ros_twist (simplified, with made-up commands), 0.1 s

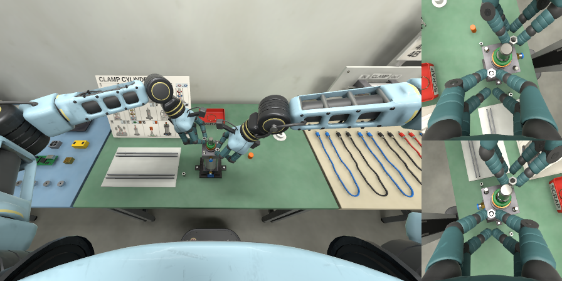R 386 -42 192, 10 45 -89, 98 -22 0, 9, tips 18 -13 131, 19 12 131, -19 8 129, -19 -7 129. L 441 42 191, -10 -44 -89, -97 22 0, 10, tips 19 13 131, 19 -13 131, -19 -9 130, -19 9 130. Base. Head 0 54. Camera 127 0 620, 58 0 -81, 0 -100 0

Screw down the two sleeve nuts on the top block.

right_twist: {linear: {x: 0.000, y: 0.000, z: 0.000}, angular: {x: 0.00, y: 0.00, z: 0.00}}
right_gripper: {position: 0.000}
right_thumb: {thumb_x: 0.000, thumb_y: 0.000, thumb_z: 0.000}
right_index: {index_x: 0.000, index_y: -0.017, index_z: -0.015}
right_middle: {middle_x: 0.000, middle_y: -0.017, middle_z: -0.015}
right_ring: {ring_x: 0.000, ring_y: 0.011, ring_z: -0.006}
left_twist: {linear: {x: 0.000, y: 0.000, z: 0.000}, angular: {x: 0.00, y: 0.00, z: 0.00}}
left_gripper: {position: 0.000}
left_thumb: {thumb_x: 0.000, thumb_y: -0.026, thumb_z: -0.007}
left_index: {index_x: 0.000, index_y: 0.026, index_z: -0.014}
left_middle: {middle_x: 0.000, middle_y: 0.029, middle_z: -0.011}
left_ring: {ring_x: 0.000, ring_y: -0.027, ring_z: -0.011}
cmd_vel: {linear: {x: 0.000, y: 0.000}, angular: {z: 0.00}}
head: {pan: 0.00, tilt: 0.00}
